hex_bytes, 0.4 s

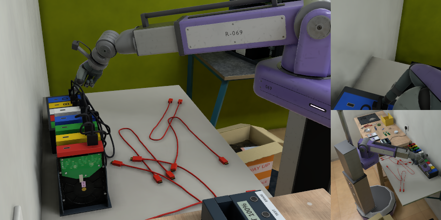R -299 500 1186, -47 84 -26, -23 16 96, 0, tips 15 39 122, 17 56 121, 7 32 70, -8 28 65, -17 31 56. Base. Camera 604, 1 43 90, 100 -2 0

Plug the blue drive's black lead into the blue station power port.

8057FD8057A256F844FFE7F57C482F7F583B827800800800800800800800800800800800800
